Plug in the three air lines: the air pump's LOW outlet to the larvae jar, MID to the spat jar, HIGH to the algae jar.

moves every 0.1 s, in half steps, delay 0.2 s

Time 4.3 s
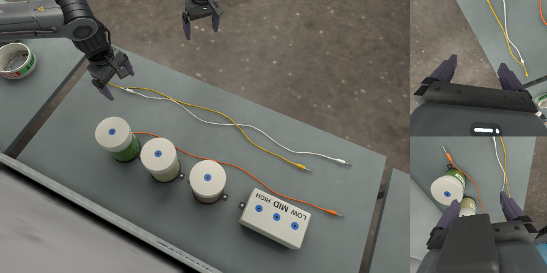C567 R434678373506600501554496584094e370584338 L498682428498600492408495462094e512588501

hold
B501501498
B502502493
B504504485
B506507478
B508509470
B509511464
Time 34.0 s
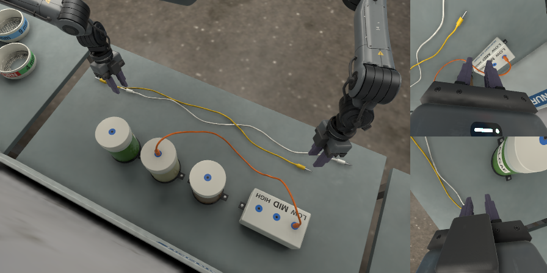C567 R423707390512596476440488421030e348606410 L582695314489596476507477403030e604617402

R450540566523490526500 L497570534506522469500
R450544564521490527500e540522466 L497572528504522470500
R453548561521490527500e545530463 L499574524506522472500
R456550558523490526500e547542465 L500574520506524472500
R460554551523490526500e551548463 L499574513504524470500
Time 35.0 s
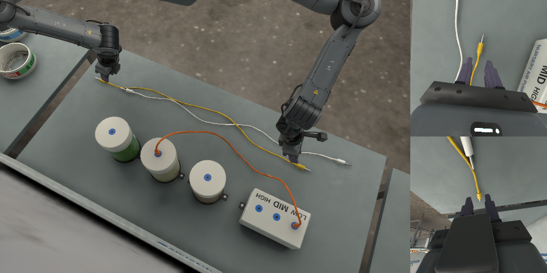C567 R399732420465593513461498408030e369623394 L582732328534592482458497409030e597628390

R499500501
hold
R499500501500502500500 L501500499
R492506503500504500500 L508506497
R482516507500506500500 L516516493499500501500
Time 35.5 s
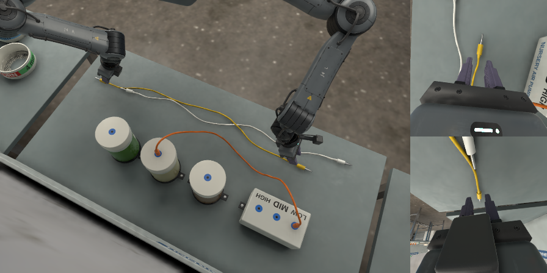C567 R398734421461591516462500407030e372625393 L582734327538591481455501411030e596630388

R475526511500508500500 L520528489
R472536514500510500500 L523536486
R475540511500510500500 L520540486
R477538508500508500500 L517538492
R486530506 L511530494
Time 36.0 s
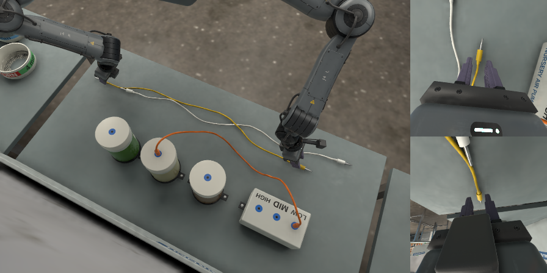C567 R393740423462591518456500410030e367629395 L586740325538591481455500411030e595632387

R493520504 L507520496
R499510501 L504508499
hold
R500504500500500500471 L503504500500500500470
hold
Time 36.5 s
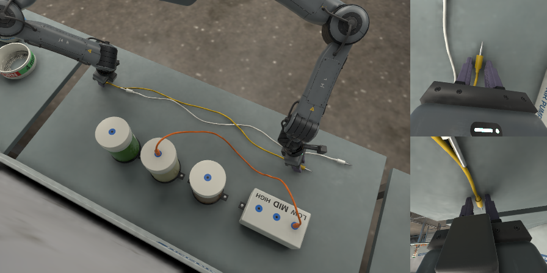C567 R390746425463591520453500412029e364633398 L589746324537591481455500411030e593635385

hold
hold
hold
hold
L500504500
hold
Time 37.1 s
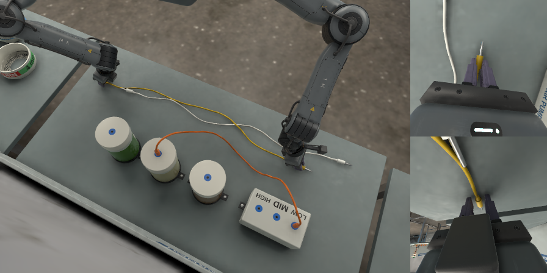C567 R390746425463591520453500412029e364633398 L589746324537591481455500411013e593635386

hold
hold
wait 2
R503480500499504493500 L499496499497496508500
R506452497499508484500 L497486500496490516500
R513422490500510480500 L493474499496488521500
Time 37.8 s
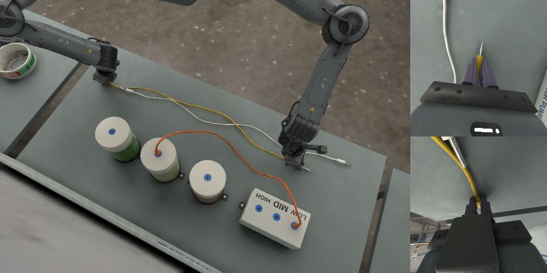C567 R390746425463591520453500412013e364633398 L589746324537591481455499411013e593635386

R520404483499512476500e425428555 L490466496496486524500e510486516
R528400472497510475500e428430563 L493462493496484524500e517470520
R533402465497510475500 L492464494496486524500
R541406459499510473500 L489462489494486525500
R548410452499508473500 L489464489497486525500
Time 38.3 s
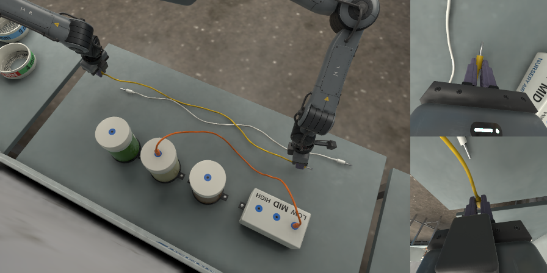C567 R395723420485597520446509417013e347616409 L587739323520596481468487406013e598629391

R552418445497508475500 L489466486496486524500
R557422438494508475500e491460523 L486466483496484524500
R561428434493506473500e496466516 L484468482496484524500
R562432429493506473500e500478508 L483468480496486524500
R564438428492506475500e501486501 L483468477496486524500
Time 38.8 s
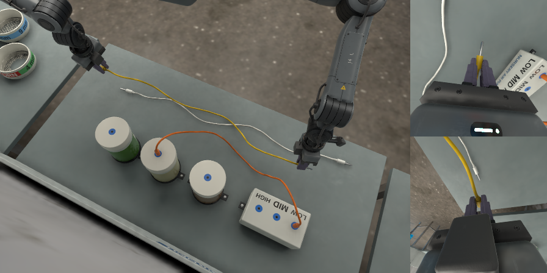C567 R409699405511598517443520420013e340602420 L584729319500597478487478403013e601624396

R567442425489506475500e508488494 L485470476496484527500
R568446421487506476500 L483472475496484527500
R568450421485506476500 L482474473496486524500
R569456420483506477500 L480474472496486524500
R571458418482506479500 L480476472496486524500
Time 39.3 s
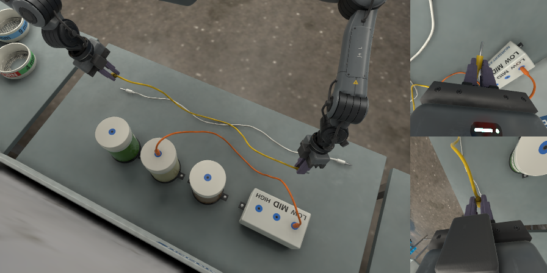C567 R428683384534594506444526421013e342597419 L579720312480594472506473404013e602622398

R572462417480508480500e528504469 L479478470496486524500
R571466415479508482500e528502469 L480478469494484525500
R571470415479508484500 L479480467494484525500
R572474414479510484500 L480482469496486524500
R574478413477512486500 L479482467496486524500
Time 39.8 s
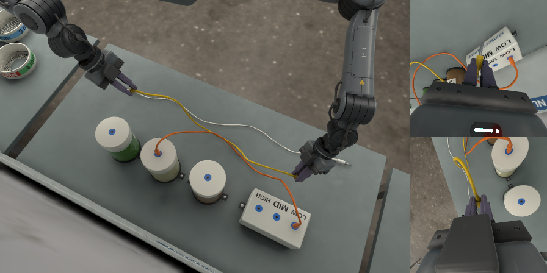C567 R449671359552584485443521420013e351599409 L573713303462585463529473408013e602622398

R574482413476512487500e550510459 L477484466494484525500
R574486413477514489500 L477486466494484525500
R572490414477514489500 L479488465496486524500
R572496414477516489500 L479490465496486524500
R574502413479516490500e567526462 L479490465496484524500
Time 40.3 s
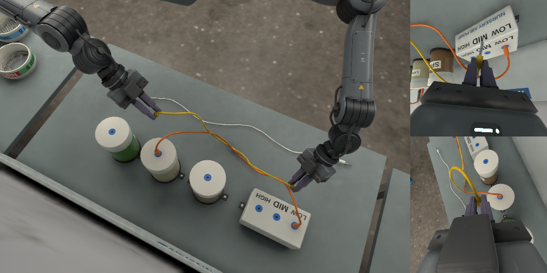C567 R470666335558572463437512424013e365603397 L567709293449573454547478414013e601624395

R574510415477516491500e574528463 L479494465496484524500
R572520420477518491500e576540466 L480494463494484525500
R572532422479518490500e582548469 L480498463494486525500
R569546431480518491500 L482500465496486524500
R558564448480520491500 L482502465496484524500
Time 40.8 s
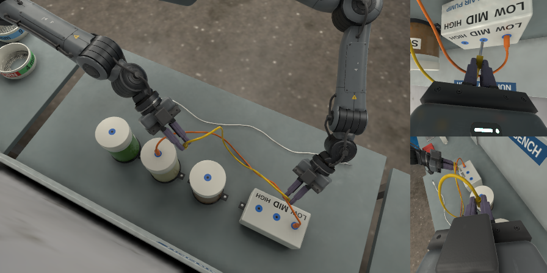C567 R491670312557557441426504433013e386613388 L561708283441557443563488423013e598629392

R547574465480520491500 L483502466496484524500
R527564485483516491500e541556499 L487504476496486521500
R510548499486514494500 L493502484497490517500
R501526501 L497500492499494510500
hold
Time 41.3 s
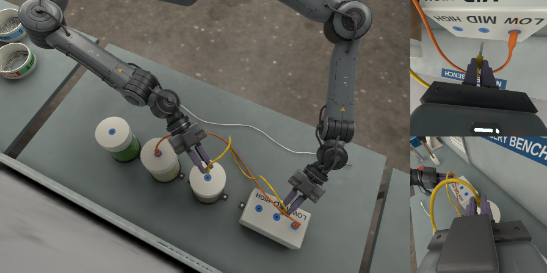C567 R501685303550542424416500445013e400629386 L557708276439543433574500432013e595635388

hold
hold
hold
hold
hold
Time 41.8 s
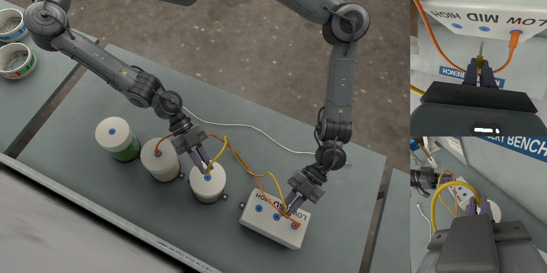C567 R502686303549541423416500446013e401630386 L557708275439542433574500433013e595636388

hold
R500510500 L499508499
R500518500 L499516499497500500500
R499522501 L497518500
R499520501 L497518500
R501518501 L499516499
